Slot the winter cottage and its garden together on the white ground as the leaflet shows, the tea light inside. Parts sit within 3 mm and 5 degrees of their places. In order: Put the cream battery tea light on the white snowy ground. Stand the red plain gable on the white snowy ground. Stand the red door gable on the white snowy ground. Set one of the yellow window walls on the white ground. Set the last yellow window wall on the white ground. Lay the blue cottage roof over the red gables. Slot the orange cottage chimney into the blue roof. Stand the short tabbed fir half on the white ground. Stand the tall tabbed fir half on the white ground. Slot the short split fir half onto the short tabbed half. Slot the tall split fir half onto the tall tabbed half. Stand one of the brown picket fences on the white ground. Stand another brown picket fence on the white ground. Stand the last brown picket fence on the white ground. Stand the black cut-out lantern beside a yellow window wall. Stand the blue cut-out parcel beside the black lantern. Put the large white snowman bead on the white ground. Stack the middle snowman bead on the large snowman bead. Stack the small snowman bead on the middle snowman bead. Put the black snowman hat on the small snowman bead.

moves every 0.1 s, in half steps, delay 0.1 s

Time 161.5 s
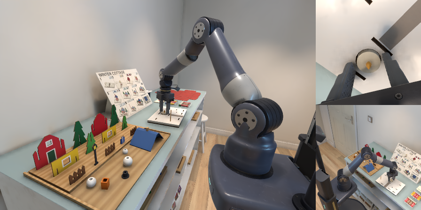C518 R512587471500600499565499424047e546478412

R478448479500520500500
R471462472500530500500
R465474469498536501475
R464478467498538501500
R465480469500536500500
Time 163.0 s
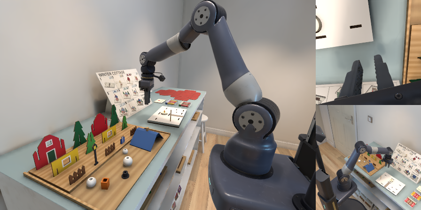C518 R485566449500600500478500402022e540471395

R465490469500536500500
R465490469500536500500
R465490469498536501500
R466490466498538501500
R466490466500538500500
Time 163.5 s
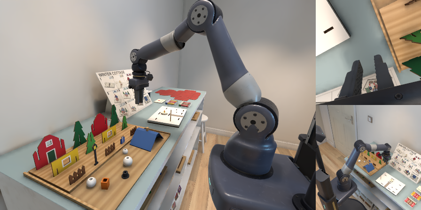C518 R476564441500600500449500414022e536471392

R465490469501536502500
R465490469500536503500
R467490468498536501500
R467492468498536501500
R464494467500536500500
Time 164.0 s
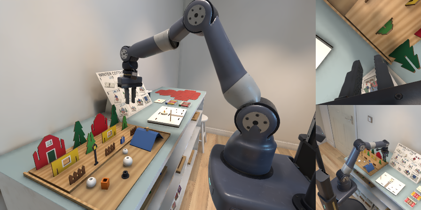C518 R465561432500600500420500440022e532473389

R465492469500536500500
R467492468498538501500
R467494468498538501500
R465496469500536500500
R465496469500536500500
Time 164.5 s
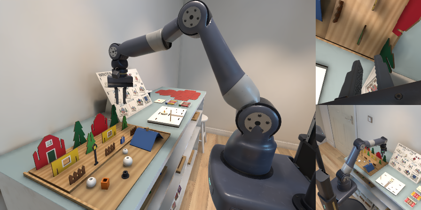C518 R455560423500600500404500472022e527475386

R465494469500536500500
R467496468500536500500
R467498468500536500500
R467500468498536501500
R467500468498538501500
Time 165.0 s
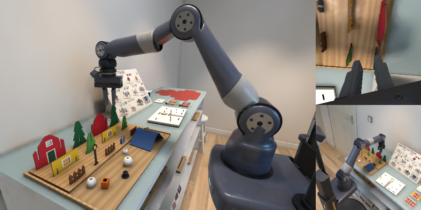C518 R445559415501600501400501506022e520479383

R465504469500538500500
R471510472500532500500
R477516477500524500500
R486514485498516501500
R495508494498508501500
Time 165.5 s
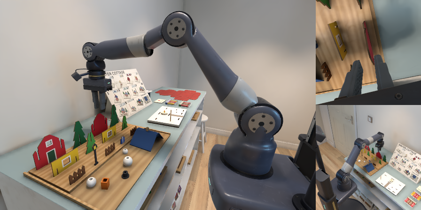C518 R436561407501600500407501536022e514484381

hold
hold
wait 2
R504498502
hold
R504496502
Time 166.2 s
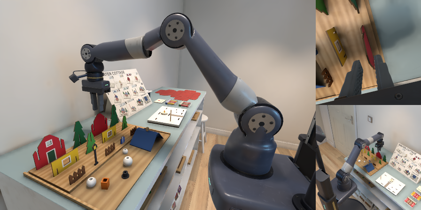C518 R435563406501600500408501540022e513485381

hold
hold
hold
R502518499
R502538499
R502542499
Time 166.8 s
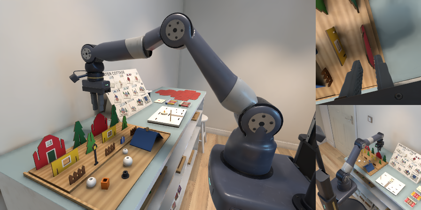C518 R435563406501600500408501540022e513485381

R503532500
R503522500
R503512500
R501506502
hold
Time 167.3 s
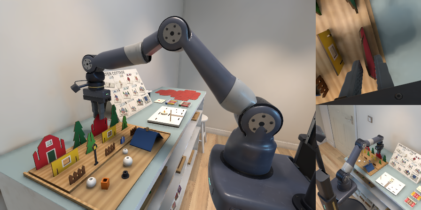C518 R435572406501600500408501540022e512487381

hold
R502498499500500500478
hold
R503498500
hold
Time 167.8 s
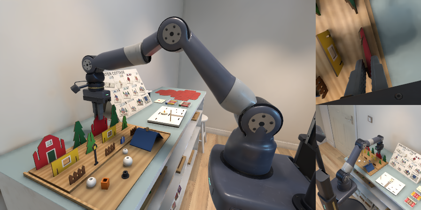C518 R435573406501600500408501540007e511487381

hold
hold
R502496499
R502490499
R503484500
R503480500
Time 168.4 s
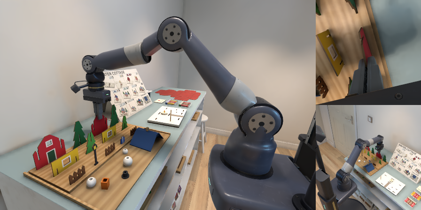C518 R435572406501600500408501540002e511487381

R503480500
R502486499
hold
R501498502
hold
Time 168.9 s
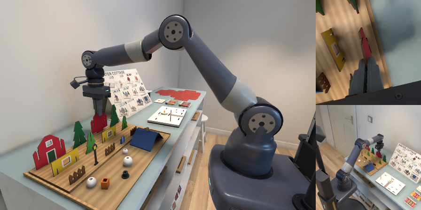C518 R435568406501600500408501540002e512486381

R503496500
R503482500
R506466501
R512452503
R523442507
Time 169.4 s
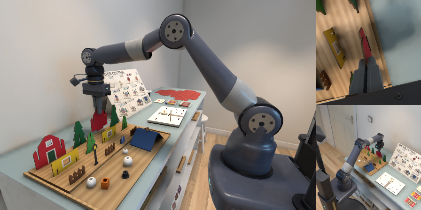C518 R436565406501600500408501540002e513485381

R545440515
R565448525500498500500
R582458537
R590470546
R589482555501498502500
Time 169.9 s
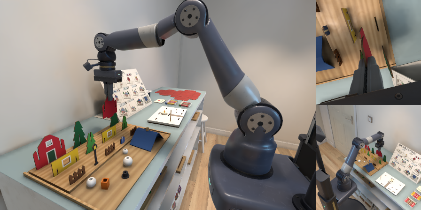C518 R449551412501600500408501539002e526474381

R588490563
R581498571
R576504578502498499500
R570510583
R564514585502498499500
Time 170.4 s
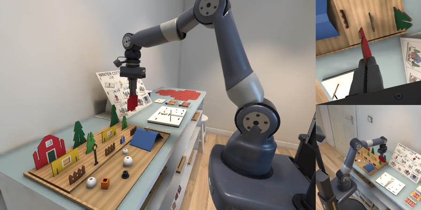C518 R470549427500600500407500538002e540467384

R559520588500498500500
R555524586500498500500
R555528589502498499500
R553530588502498499500
R553532583
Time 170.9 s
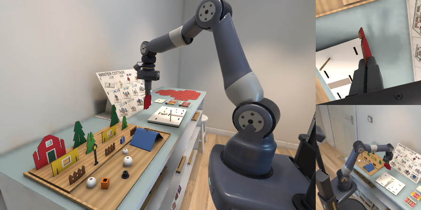C518 R488555452500600500407500536002e544469395

R552532576500498500500
R548530561
R541528549500498497500
R532526534
R522522521
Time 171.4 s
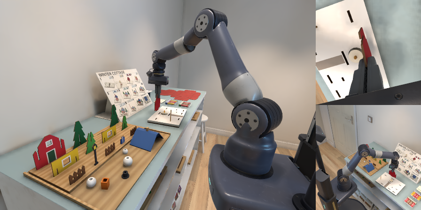C518 R502564471501600499406501534002e546474406

R512512509
R504502502
hold
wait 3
R500500497
hold
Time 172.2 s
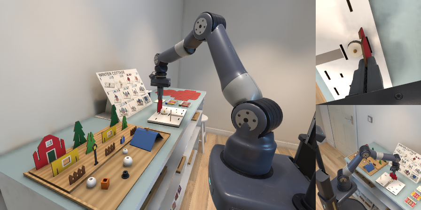C518 R505567474501600499406501534002e546476409

hold
hold
R500504500
R500508500
R500510500
R499510498
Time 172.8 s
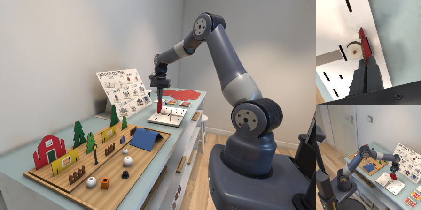C518 R504568474501600499406501534002e546476409

R500514497
R502516499
hold
R502502499501500502500
hold
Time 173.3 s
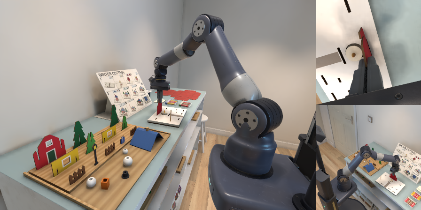C518 R504572474501600499406501534002e545477410

hold
R500500500500500500510
R500500500500500500507
R502500499
hold
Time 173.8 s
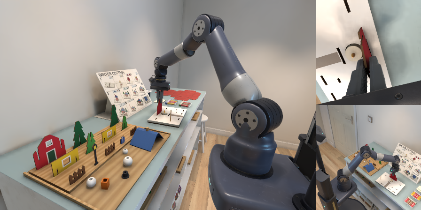C518 R504572474501600499406501534008e545477410

R502494499
R502476499
R499454496
R492442486
R481444472500500500514
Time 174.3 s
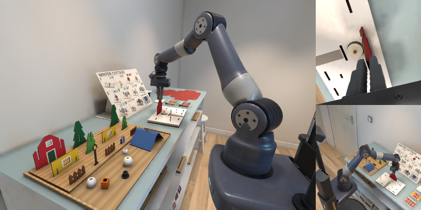C518 R504565474501600500406501534008e546475408

R461458447
R444472422500502500500
R437484413501502502500
R435488411
R434492409
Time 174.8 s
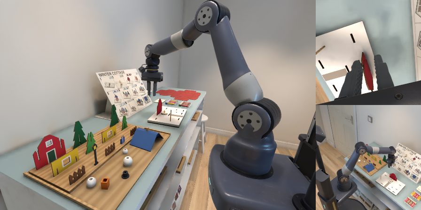C518 R490557456500600501406500535022e544470398

R433494408498502501500
R435496411
R436496408
R436498408498502501500
R434498409
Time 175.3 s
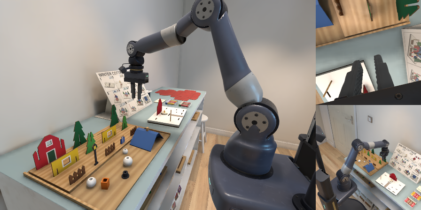C518 R473556434500600501407500536022e539469388

R435500411
R435500411
R435502411498502501500
R434502409
R435502411
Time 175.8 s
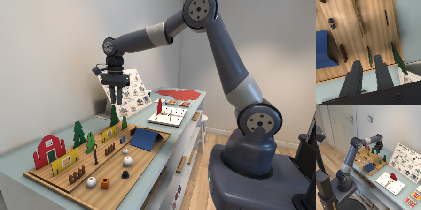C518 R453556407500600500407500537022e530471379

R435502411500502500500
R437504410
R437506410
R437506413
R435506411498502501500
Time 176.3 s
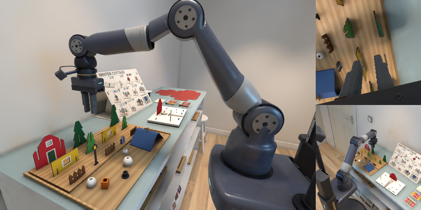C518 R434557383500600501408500538022e517479371

R438508414
R441510419
R450510430500500500500
R457510439
R470512455
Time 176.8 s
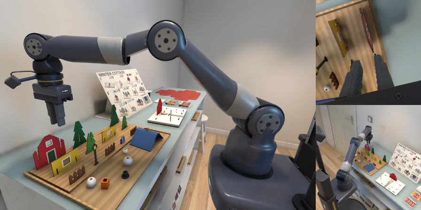C518 R417560362501600501408500539022e503494361

R478512469498502501500
R490506485
hold
hold
R502498503
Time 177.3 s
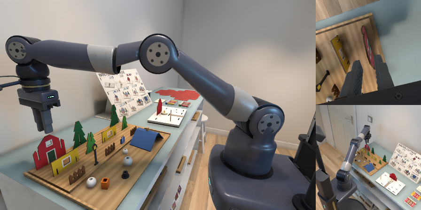C518 R413562356501600501408500540022e498502358

hold
hold
R502498503
R504498505
hold
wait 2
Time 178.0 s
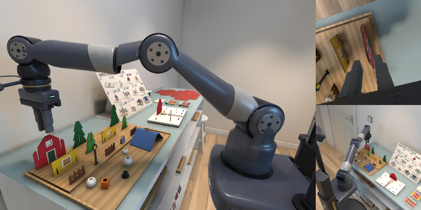C518 R413563356500600500408500540022e498502358

R501518502
R500536500
R502538499
R503532500
R502522503
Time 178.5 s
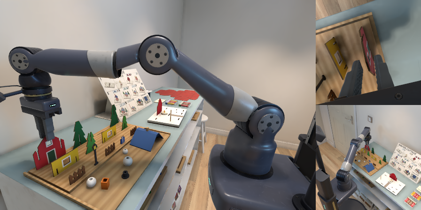C518 R413570356501600500408500540022e497503358

R502514503
R503504500500500500500
hold
hold
R501498502500500500478
hold
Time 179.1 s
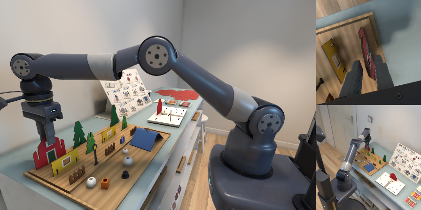C518 R413573356501600500408501540022e497503358

hold
hold
hold
hold
R501496502
R501490502
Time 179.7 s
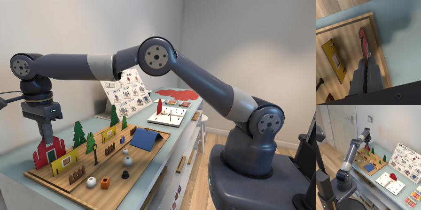C518 R413573356501600500408501540003e497504358

R501484502
R501480502
R503478500
R504486502
hold
